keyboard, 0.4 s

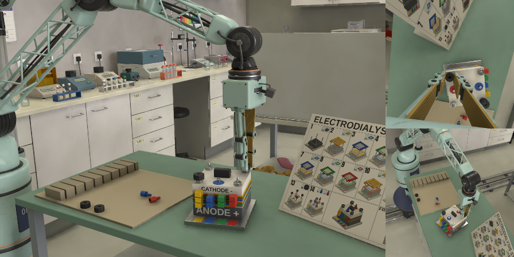R 140 404 1260, 0 100 0, -53 0 -85, 26. Base. Camera 1397, -1 23 97, 100 3 0

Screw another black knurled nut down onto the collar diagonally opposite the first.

> e33 x6
